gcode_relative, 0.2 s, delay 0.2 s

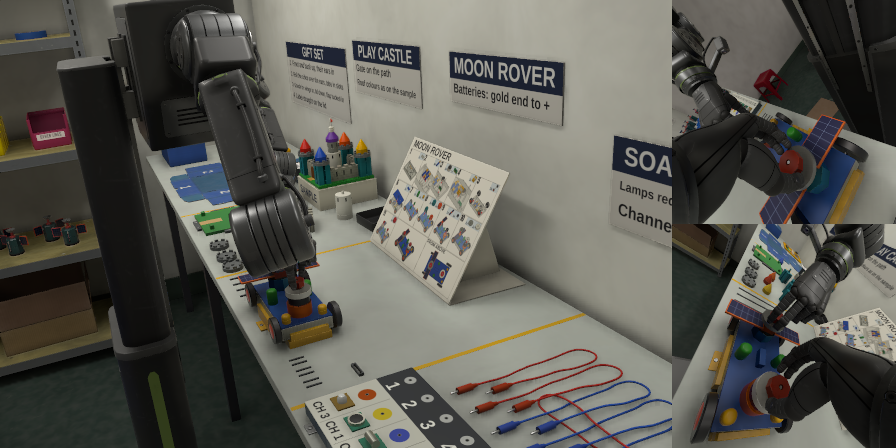R 190 -67 920, 1 -1 -100, 48 88 -1, 34, tips 12 16 104, 19 62 105, 5 62 105, -8 34 50, -19 34 45. L 191 62 918, -1 0 -100, 38 92 0, 34, tips 14 -16 104, 20 -62 105, 5 -62 105, -8 -34 49, -18 -33 45. Base. Camera -120 -1171 1451, 32 88 -35, 92 -38 -9

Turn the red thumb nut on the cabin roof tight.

T1 G91 G1 X-0.2 Y0.6 Z0.1 A0.0 B-0.1 C21.4 S34.8
T1 M100 (little) -0.2 -0.4 1.3
T2 G91 G1 X0.4 Y0.5 Z-0.4 A0.2 B0.1 C22.2 S34.0
